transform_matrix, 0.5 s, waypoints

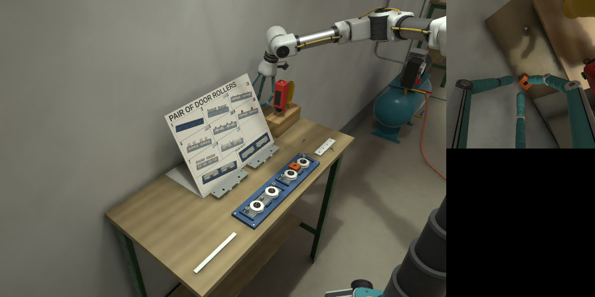R 620 -565 96, 21 -7 -98, -5 100 -9, 29, tips 0 -21 199, 18 11 200, -18 10 199. Base. Camera 490 732 801, 17 -78 -60, -98 -21 -1
matrix: -0.977 -0.046 0.207 0.620 -0.062 0.995 -0.075 -0.565 -0.203 -0.086 -0.975 0.096; gripper: 0.029; thumb: 0.000 -0.021 0.199; index: 0.018 0.011 0.200; middle: -0.018 0.010 0.199
base: 0.000 0.000 0.000

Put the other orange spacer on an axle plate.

matrix: -0.972 -0.008 0.234 0.645 -0.012 1.000 -0.014 -0.526 -0.234 -0.016 -0.972 0.043; thumb: 0.000 -0.021 0.200; middle: -0.018 0.011 0.200
